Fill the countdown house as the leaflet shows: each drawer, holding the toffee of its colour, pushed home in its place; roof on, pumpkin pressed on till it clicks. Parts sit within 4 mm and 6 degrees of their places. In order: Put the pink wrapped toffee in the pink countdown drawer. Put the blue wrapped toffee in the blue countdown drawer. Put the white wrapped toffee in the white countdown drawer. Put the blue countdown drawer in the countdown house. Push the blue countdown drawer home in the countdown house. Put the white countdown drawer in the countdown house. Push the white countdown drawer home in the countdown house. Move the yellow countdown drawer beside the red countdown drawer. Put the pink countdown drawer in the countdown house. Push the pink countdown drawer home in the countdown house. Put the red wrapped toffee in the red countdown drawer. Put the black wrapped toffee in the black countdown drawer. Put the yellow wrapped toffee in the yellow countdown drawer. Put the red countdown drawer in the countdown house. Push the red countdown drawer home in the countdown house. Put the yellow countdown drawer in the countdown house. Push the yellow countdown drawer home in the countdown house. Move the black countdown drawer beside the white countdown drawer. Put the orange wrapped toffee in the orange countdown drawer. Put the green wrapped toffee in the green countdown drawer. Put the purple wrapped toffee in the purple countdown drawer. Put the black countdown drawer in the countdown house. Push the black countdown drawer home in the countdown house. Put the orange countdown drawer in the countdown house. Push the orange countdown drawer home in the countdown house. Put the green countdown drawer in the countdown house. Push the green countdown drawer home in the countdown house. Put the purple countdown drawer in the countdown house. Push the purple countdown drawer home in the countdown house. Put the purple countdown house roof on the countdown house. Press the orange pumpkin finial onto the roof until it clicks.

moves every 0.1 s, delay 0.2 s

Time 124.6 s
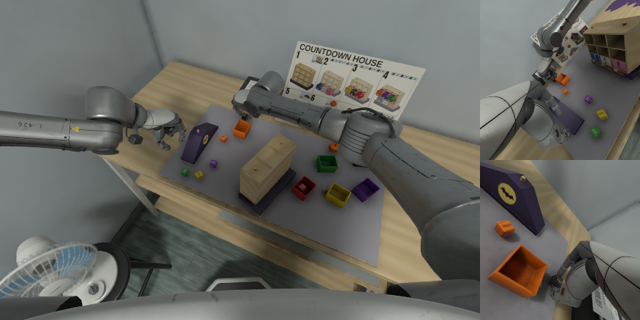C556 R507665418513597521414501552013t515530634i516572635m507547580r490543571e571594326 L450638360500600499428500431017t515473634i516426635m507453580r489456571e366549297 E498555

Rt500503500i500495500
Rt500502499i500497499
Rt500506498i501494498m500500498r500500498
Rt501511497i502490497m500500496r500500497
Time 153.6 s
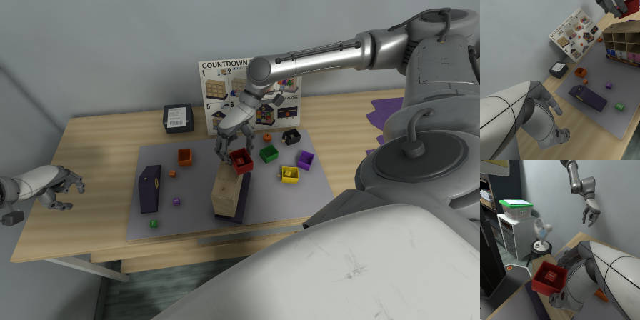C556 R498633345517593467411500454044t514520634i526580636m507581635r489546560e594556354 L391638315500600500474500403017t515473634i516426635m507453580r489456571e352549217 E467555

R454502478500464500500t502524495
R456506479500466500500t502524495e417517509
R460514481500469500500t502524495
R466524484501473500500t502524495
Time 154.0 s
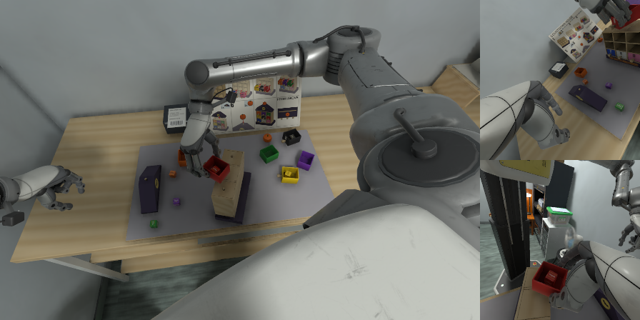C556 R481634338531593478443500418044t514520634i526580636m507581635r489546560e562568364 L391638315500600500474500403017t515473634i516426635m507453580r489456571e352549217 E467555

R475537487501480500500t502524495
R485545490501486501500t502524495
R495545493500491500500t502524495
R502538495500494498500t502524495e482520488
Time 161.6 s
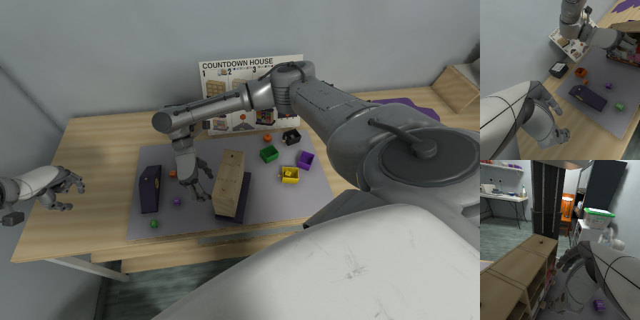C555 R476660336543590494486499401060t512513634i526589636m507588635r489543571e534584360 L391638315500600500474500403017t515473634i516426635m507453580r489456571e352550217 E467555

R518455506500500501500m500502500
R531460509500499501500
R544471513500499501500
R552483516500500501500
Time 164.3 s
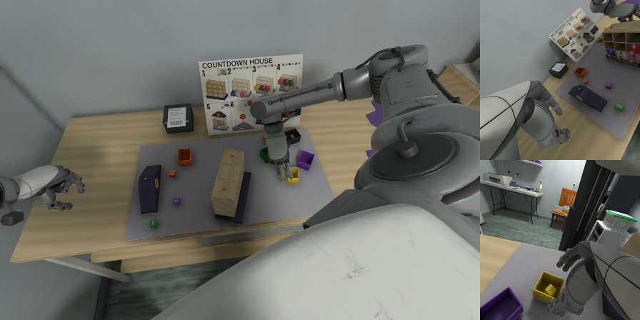C555 R545670360536593496491500400066t512510634i526592636m507592635r489543571e588573355 L391637315500600500474500403017t515473634i516426635m507453580r489456571e352549217 E467555

R500505498
R499512497t500502500i500498500m500498500
R499519497t501505500i500495500m500495500
R499523497e489514500
R500519497t501505500i500495500m500495500
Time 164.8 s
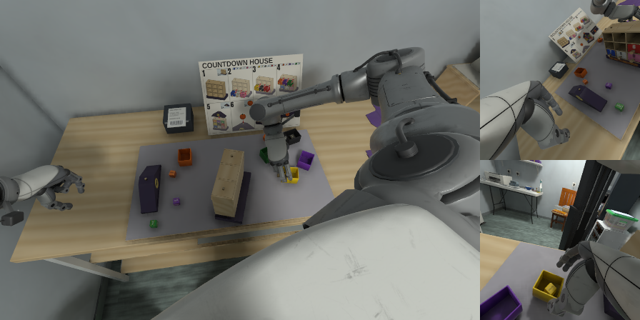C555 R545673360536593496491500400065t512510634i526591636m507592635r489543571e587575355 L391637315500600500474500403017t515473634i516426635m507453580r489456571e352549217 E467555

R500511498501500501500t501504500i500495500m500495500
Rt501504500i500495500m500495500
Rt501504500i500495500m500495500
R500499499t501504500i500495500m500495500
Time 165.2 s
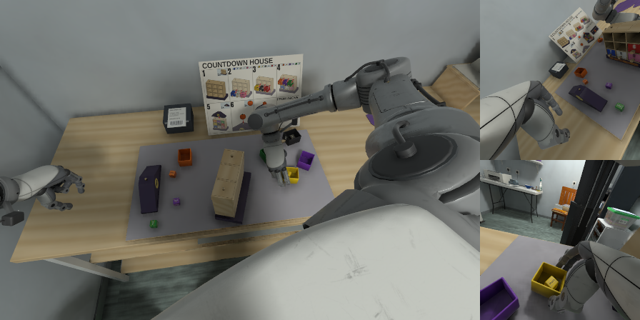C556 R545681359535593496491500400053t513516634i526585636m506585635r489543571e584580354 L391638315500600500474500403017t515473634i516426635m507453580r489456571e352549217 E467555

Rt500499500i500495500m500498500
Rt500505499i500498499m500498499
Rt501515498i499495499m500495498r500501498
Rt502524495i499491498m500491497r500500497
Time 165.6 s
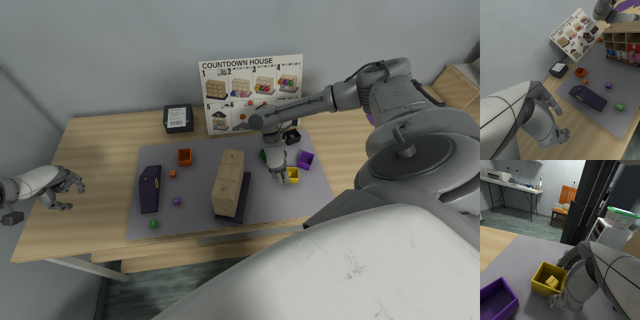C555 R545681359535594497491500400048t513517634i526580636m507581636r489543571e584580354 L391638315500600500474500403017t515473634i516426635m507453580r489456571e352549217 E467555

Rt502524495i499489498m500490497r500500497
R501498499t502523495i499488498m500488497r500500497
R500494499t501522496i499487498r500500497
R499487499500500499500t501522496r500500497
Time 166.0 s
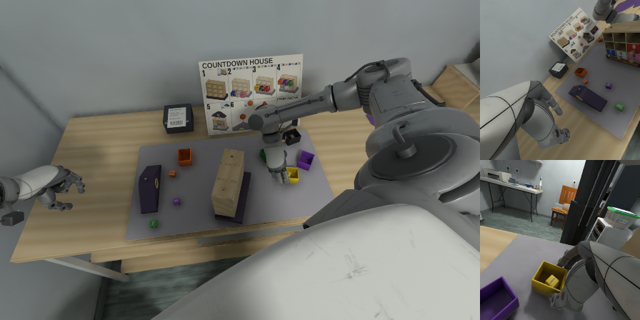C556 R545681359535594497491500400045t514520634i526581635m507581635r489543568e584580354 L391638315500600500474500403017t515473634i516426635m507453580r489456571e352549217 E467555

R495476499t502523495r500501497
R488466499500500499500t502524495i498489498r500501497
R478460499t502524495r500501497
R471456499499500499500t502524495r500501497
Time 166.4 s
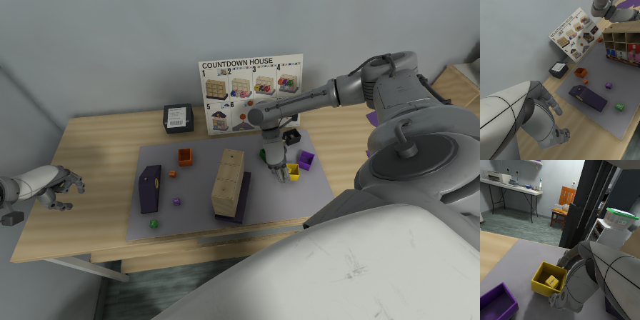C556 R544676359536593497491500400045t513519634i526579635m507580635r489544565e585577355 L391638315500600500474500403017t515473634i516426635m507453580r489456571e352549217 E467555

R466454499t502524495e482482512
R464454498t502524495r500501499
R463454498t502524495r500501499
R462455498t502524495
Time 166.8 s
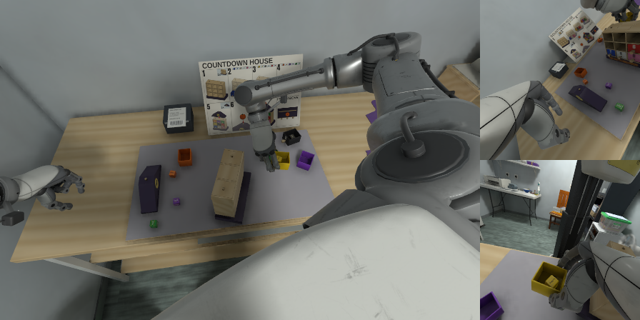C555 R530654359537593497491500400045t513519634i525580635m507580635r489545561e582569358 L391638315500600500474500403017t515473634i516426635m507453580r489456571e352549217 E467555

R458462499t502524495
R452470499t502524495
R447481498500501499500t502524495
R444489498t502524495e447504508
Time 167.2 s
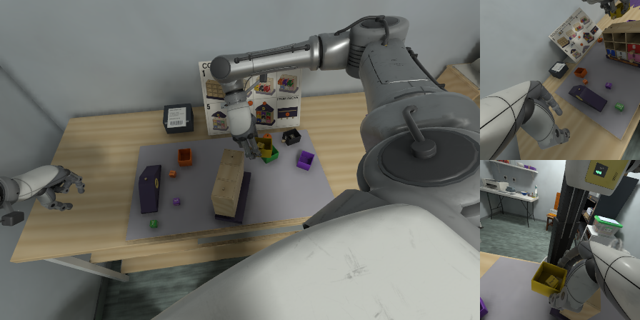C555 R512637359537593497491500400045t513519634i525580635m507580635r489546560e572563363 L391637315500600500474500403017t515473634i516426635m507453580r489456571e352549217 E467555

R442497498t502524495e442505505
R443503498t502524495
R450514498t502524495
R458525498t502524495
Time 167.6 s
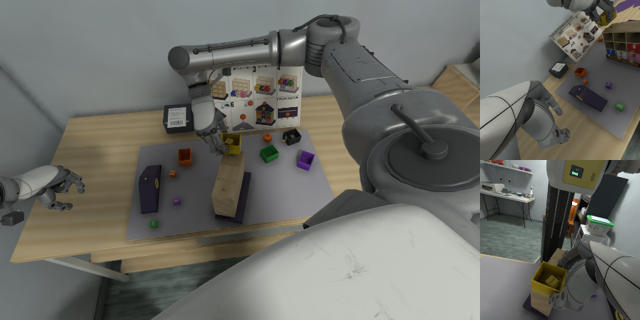C556 R487633359538592496490500400045t513519634i525580635m507580635r489546560e551564366 L391638315500600500474500403017t515473634i516426635m507453580r489456571e352549217 E467555

R472539498t502524495i499489498
R485547499t502524495
R497546499t502524495
R505540498501500499500t502524495e487520490
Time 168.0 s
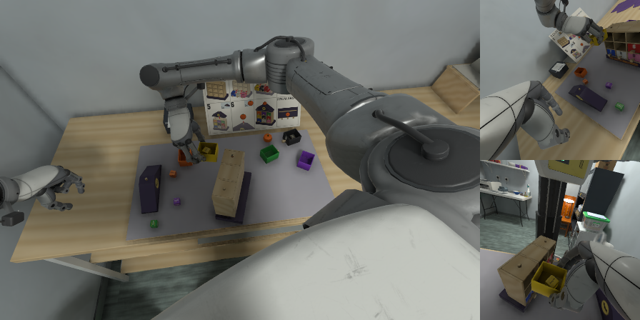C555 R471646358538592496490499401045t513519634i526580635m507580635r489546560e531573363 L391638315500600500474500403017t515473634i516426635m507453580r489456571e352549217 E467555

R509528498500500496500t502524495
R508516498500499493500t502524495
R506509498500499494500t502524495
R503504499500500495500t502524495
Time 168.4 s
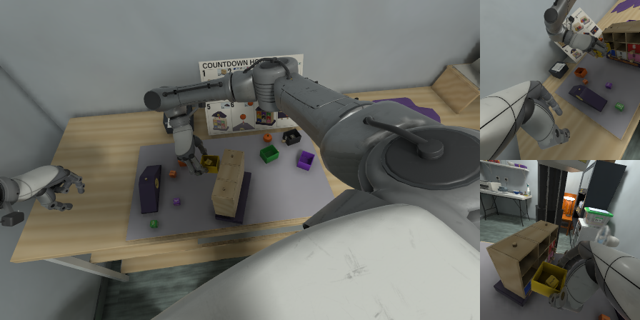C556 R472661358543590495490499401045t513519634i526580635m507580635r489546560e524582359 L391638315500600500474500403017t515473634i516426635m507453580r489456571e352549217 E467555

R502501499t502524495
Rt502524495
Rt502524495
Rt502524495
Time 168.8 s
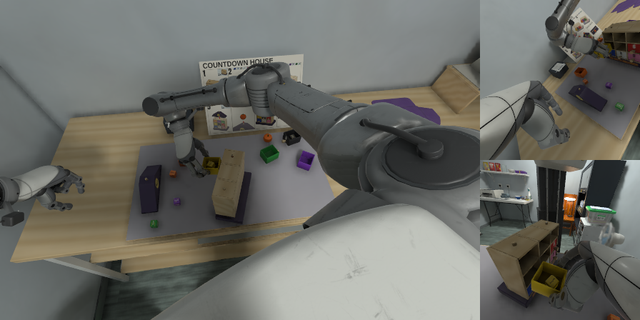C555 R473663358548587495490500401045t513519634i526580635m507580635r489546560e521584357 L391638315500600500474500403017t515473634i516426635m507453580r489456571e352549217 E467555

Rt502524495
Rt502524495
Rt502524495
Rt502524495
R502499499t502524495
R503499499t502524495
Rt502524495
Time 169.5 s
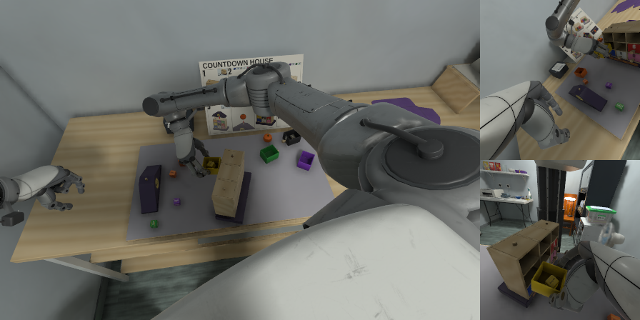C555 R473663358548587495490500400045t513519634i526580635m507580635r489546560e521584357 L391638315500600500474500403017t515473634i516426635m507453580r489456571e352549217 E467555

Rt502524495
Rt502524495
Rt502524495
R502500499500501499500t502524495m499490498
R504501499501502498500t502524495
R506500498501502498500t502524495
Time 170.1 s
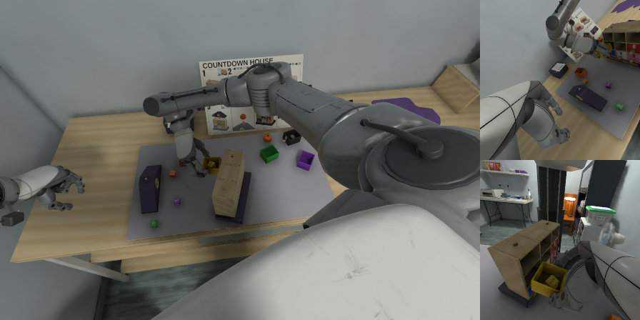C555 R473663358548587495490500401045t513519634i526580635m507580635r489546560e521584357 L391638315500600500474500403017t515473634i516426635m507453580r489456571e352549217 E467555

R507499498t502523495m500489497
R505501498t501523495
R503504497t501523495
R503503497500500501500t501523495
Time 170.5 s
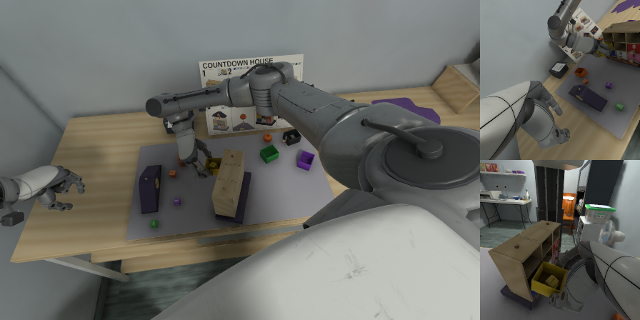C555 R476664357550586495488501401045t513519634i526580636m507580635r489546560e522584357 L391638315500600500474500403017t515473634i516426635m507453580r489456571e352549217 E467555

R504500497500500502500t501523495
R507497498500501504500t501523495
R509496499500502505500t501524495
R510496500501503506500t501524495
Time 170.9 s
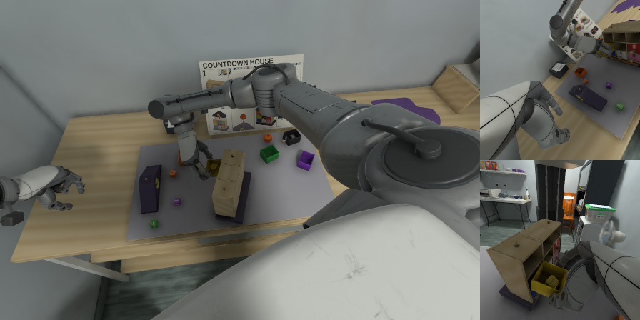C556 R476665356548587495488501401045t513519634i526579635m507580635r489546560e524585358 L391638315500600500474500403017t515473634i516426635m507453580r489456571e352549217 E467555

R511495500501504506500t501524495
R511495500501505506500t501524495
R511496500500504505500t501524495
R509497500500503503500t501524495
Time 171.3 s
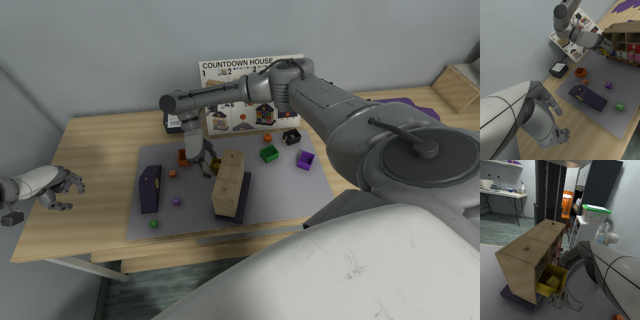C556 R480663356540591494483501401045t513519634i526580636m507580635r489546560e534583360 L391638315500600500474500403017t515473634i516426635m507453580r489456571e352549217 E467555

Rt501524495
Rt501524495
Rt501524495
Rt501524495
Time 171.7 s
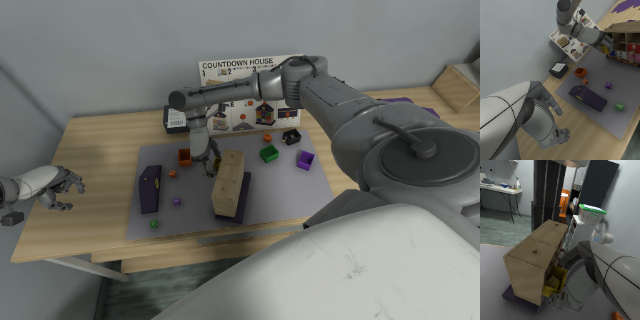C556 R482662357537593493479500402045t513519634i526580636m507580635r489546560e541582361 L391638315500600500474500403017t515473634i516426635m507453580r489456571e352549217 E467555

Rt501524495
Rt501518497i499492499m499492498
R501500499t500506499i500497499m500497499
R502500499t500499500i500501500m500501500
R502500499
Ri500501500m500501500
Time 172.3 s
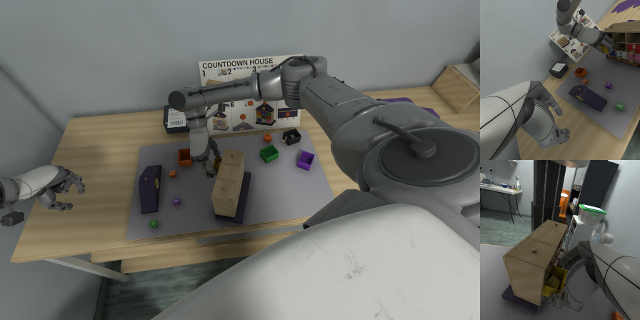C556 R482662356537593493479500402045t513519634i526580636m507580635r489546560e541582361 L391638315500600500474500403017t515473634i516426635m507453580r489456571e352549217 E467555

Rt500499500i500501500m500501500
R499499500t500498500i500503500m500503500
R491499500500499499500t499494500i500507500m500507500r500499503
R482498501500497498500t499495500r500498506
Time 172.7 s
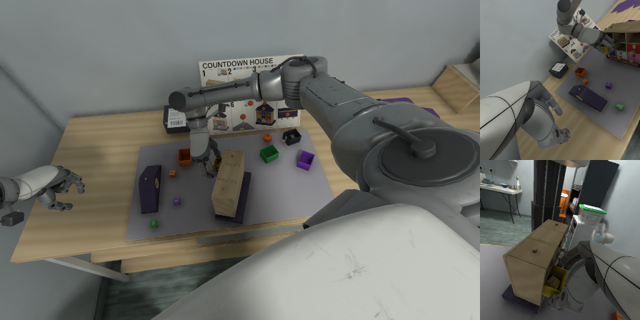C556 R482663356537593493479500402049t513517634i526582636m507582636r489546560e541582361 L391638315500600500474500403017t515473634i516426635m507453580r489456571e352549217 E467555

R474497503499496497500t500498500m500504500r500497507e457498494
R470497505499496496500r500498507e449499490
R476497511500496497500r500499505
R488497516501497498500
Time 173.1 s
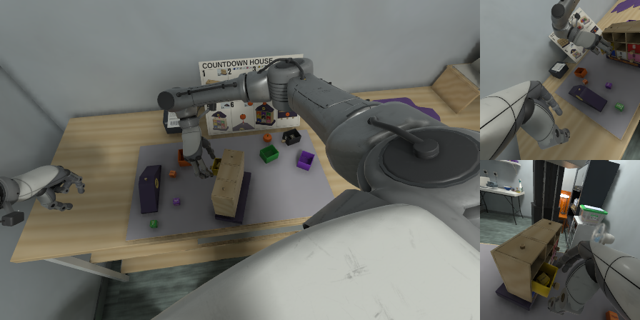C556 R475662358540592493483500402060t512512634i526588636m507589636r489544565e530582360 L391638315500600500474500403017t515473634i516426635m507453580r489456571e352549217 E467555

R503498515r500500502
R513499512
R517499506
R516499500
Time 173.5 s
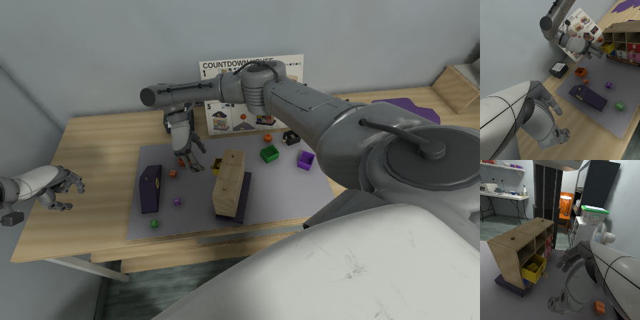C555 R469662364543590494487500401060t512513634i526589636m507589636r489543570e518582357 L392638315501600500474500403017t515473634i516426635m507453580r489456571e353549217 E467555

R516499497
R517499496
R518499496
R518499497
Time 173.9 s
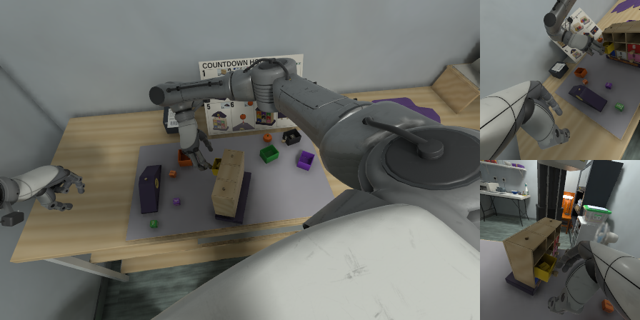C556 R475661365543590495487501401060t512513634i526589636m507589636r489543571e525582359 L391638315500600500474500403017t515473634i516426635m507453580r489456571e352549217 E467555

R516499497
R513500497
R509500498
R505499498
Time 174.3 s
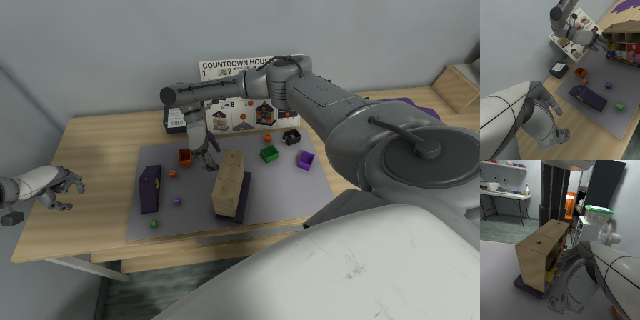C556 R482661364543590495487501401060t512513634i526589636m507589636r489543571e533581361 L391638315500600500474500403017t515473634i516426635m507453580r489456571e352549217 E467555

hold
hold
hold
R497499500
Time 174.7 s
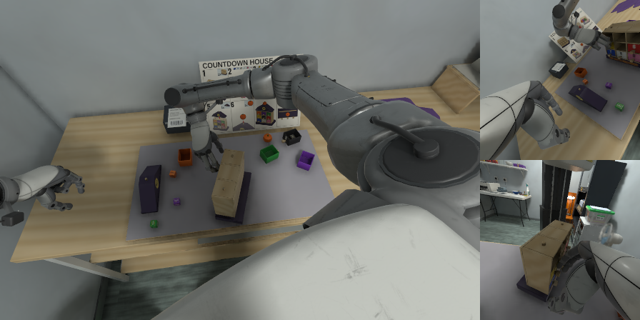C556 R485662363543590495487500401059t512513634i525588636m507589636r489543571e536581361 L391638315500600500474500403017t515473634i516426635m507453580r489456571e352549217 E467555

R492498501e482498499
R487490502
R486480503500499500500t500498500i500502500m500501500
R495466504t500497500i500503500m500503500
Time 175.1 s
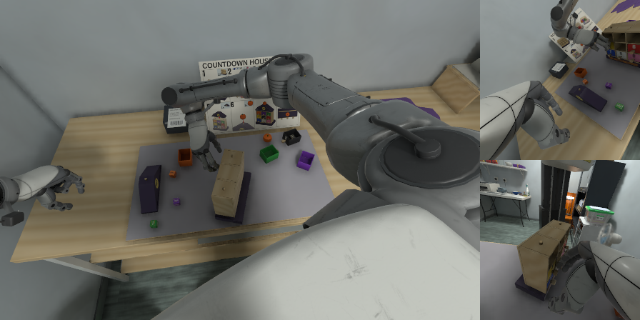C556 R482661364543590495487500401060t512513634i526589636m507589636r489543571e533581361 L391638315500600500474500403017t515473634i516426635m507453580r489456571e352549217 E467555

R506455506500498500500
R521455511500496501500
R534464516500494501500e525474509
R544481521499492501500e525473507
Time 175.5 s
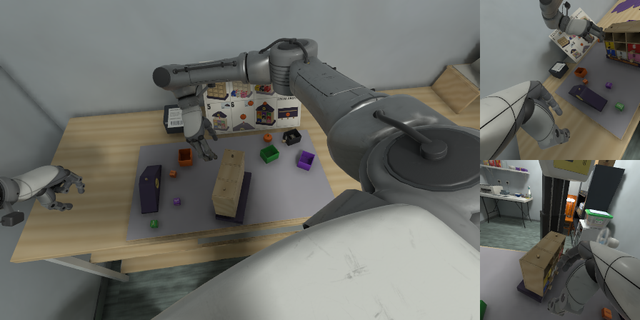C556 R481645366543590496490501401065t512511634i526591636m507591636r489543571e533574363 L392638315501600500474500403017t515473634i516426635m507453580r489456571e352549217 E467555

R549497524499491501500e524483504
R550511525499490501500e524498500
R550520525500490501500e520507499
R550525524500491501500
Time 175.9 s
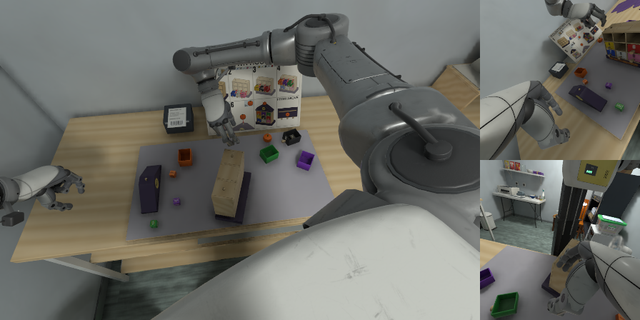C555 R497639375541591500500500400065t512510634i526591636m507592636r489543571e546563367 L391638315500600500474500403017t515473634i516426635m507453580r489456571e352549217 E467555

R549526524500491501500
R549527524500490501500
R549527523500490501500
R549527523500490501500e510511496
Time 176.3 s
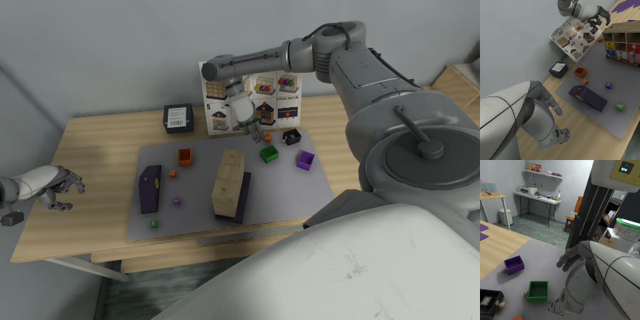C556 R521651388538592506516500401065t512510634i526591636m507592636r489543571e556566365 L391638315500600500474500403017t515473634i516426635m507453580r489456571e352549217 E467555

R549527524501490501500e508511496
R547526523501490501500e507513495
R543523520501491501500e504514496
R532517515501493501500
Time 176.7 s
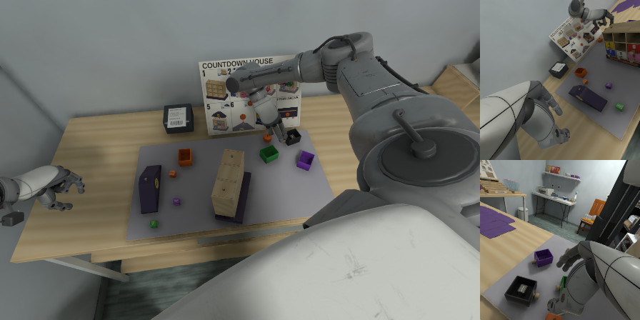C556 R542663399535593510530499405065t512510634i526592636m507592636r489543571e562571363 L391638315500600500474500403017t515473634i516426635m507453580r489456571e352549217 E467555

R519510509501496501500
R510505503501498500500
R504501501
R501500499500499500500
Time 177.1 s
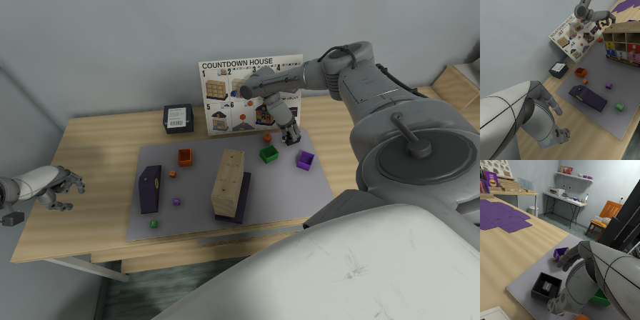C556 R554670405533594513537500407065t512510634i526591636m507592636r489543571e564576362 L391638315500600500474500403017t515473634i516426635m507453580r489456571e352550217 E467555

hold
hold
hold
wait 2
R499498499
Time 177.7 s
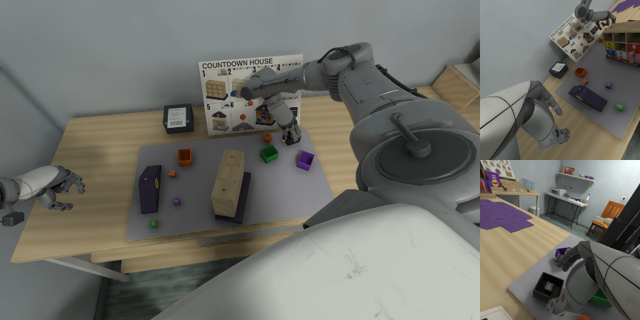C556 R554670405533594513538500408065t512510634i526591636m507592636r489543571e565576361 L391638315500600500474500403017t515473634i516426635m507453580r489456571e352549217 E467555

hold
hold
R500499498
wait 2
R501503498
R501507498
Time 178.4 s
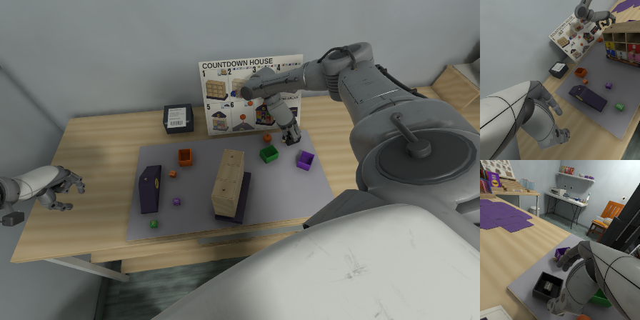C556 R554670405533594513538500408065t512510634i526591636m507592636r489543571e564576362 L391638315500600500474500403017t515473634i516426635m507453580r489456571e352549217 E467555

R501513498
R502517498t500502500i500499500m500498500
R501517498501499500500t501506500i500495500m500495500
R500515499m500495500
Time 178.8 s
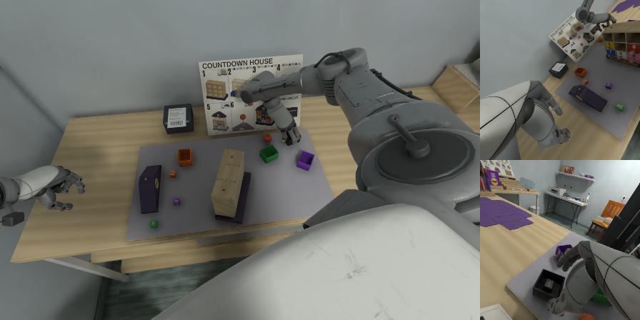C556 R554674405533594513538500408065t512510634i526591636m507592636r489543571e563579361 L391638315500600500474500403017t515473634i516426635m507453580r489456571e352550217 E467555

R500511498t501505500i500495500m500495500
R501506498t501504500i500495500m500495500
Rt501504500i500495500m500495500
Ri500495500m500494500
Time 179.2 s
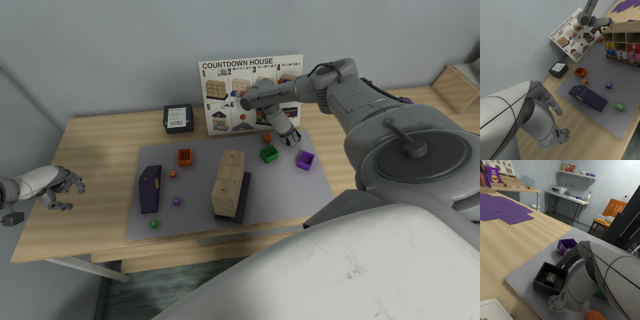C556 R554681405533594514539500408054t513516634i526586636m507586636r489543571e559584360 L391638315500600500474500403017t515473634i516426635m507453580r489456571e352550217 E467555

Rt501504500i500495500m500494500
Rt500499500i500499500m500499500
Rt500509499i499496499m500497498r500501499
Rt501518497i499493498m500493497r500500497
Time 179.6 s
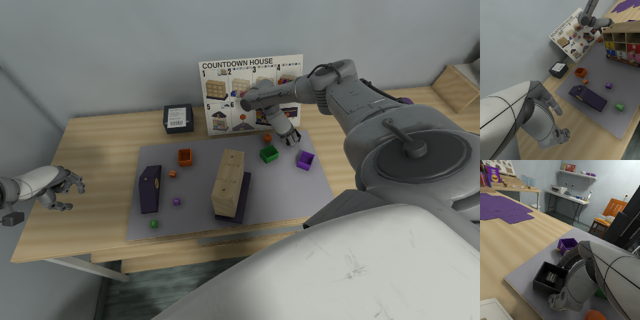C556 R554682405532594514539500408047t513518634i526581636m507581636r489543571e559585359 L391638315500600500474500403017t515473634i516426635m507453580r489456571e352549217 E467555

Rt502525495i499490498m500489497
Rt502523495i499490498r500500497
R500498499t502523495i499488498m499488497r500500497
R500493499t502523495r500500497
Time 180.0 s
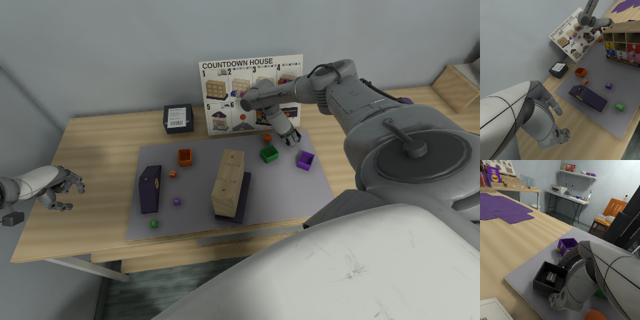C556 R554682405532594514539500408045t514520634i526581635m507581635r489543568e559585359 L391638315500600500474500403017t515473634i516426635m507453580r489456571e352549217 E467555

R499486497500500499500t502523495r500500497
R493477493500501498500t502523495r500501497
R485469488501503498500t501523495r500501497e506479507
R473466480501505499500t501523495r500501497e504477507
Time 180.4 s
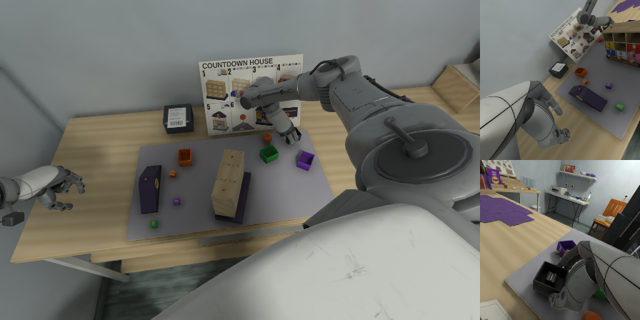C556 R554678404534593514539500408045t514520634i526580635m507581635r489543565e561583360 L391638315500600500474500403017t515473634i516426635m507453580r489456571e352549217 E467555

R464466474500506500500t501523495e500481506
R458466471499507500500t501523495r500501498e495484505
R457466470499508500500t501523495r500502499e491486505
R456466469499508500500t501523495e488487505
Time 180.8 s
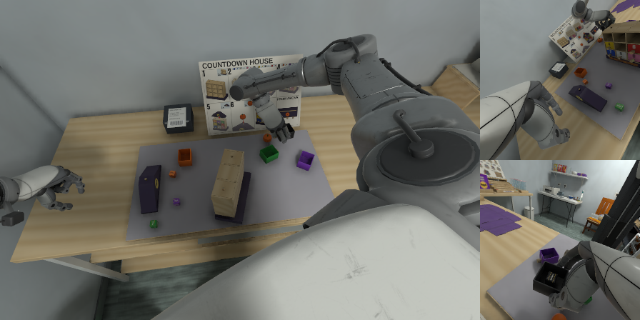C556 R541663396536592513533501405045t514520634i526580635m507581635r489545562e565572363 L391638315500600500474500403017t515473634i516426635m507453580r489456571e352549217 E467555

R456466469499508500500t501523495e486488505
R456467469498508500500t501523495i499489498e484491504
R457467469498508500500t501523495e482490504
R455469468499508501500t501523495e480490504
